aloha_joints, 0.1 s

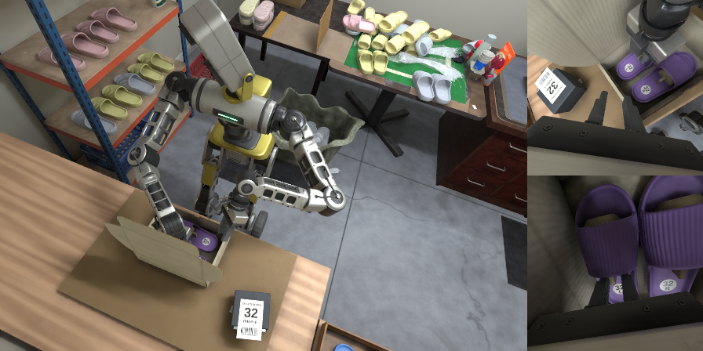R joints 67 4 -69 62 59 -87 -39, 537 13 843, 11 9 -99, -99 -2 -11, 20. L joints 70 47 -66 126 -125 88 21, 454 137 976, 52 -13 -84, -68 -65 -33, 28. Torso joints 394. Base. Camera 815 298 1912, -56 -10 -82, -34 93 11
[1.215, 0.825, -1.155, 2.203, -2.175, 1.540, 0.366, 0.25, 1.164, 0.070, -1.209, 1.088, 1.025, -1.513, -0.675, 0.18, 0.394, 0.000, 0.000, 0.000]

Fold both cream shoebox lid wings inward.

[1.215, 0.825, -1.155, 2.203, -2.175, 1.540, 0.366, 0.25, 1.173, 0.068, -1.204, 1.093, 1.029, -1.527, -0.671, 0.18, 0.394, 0.000, 0.000, 0.000]
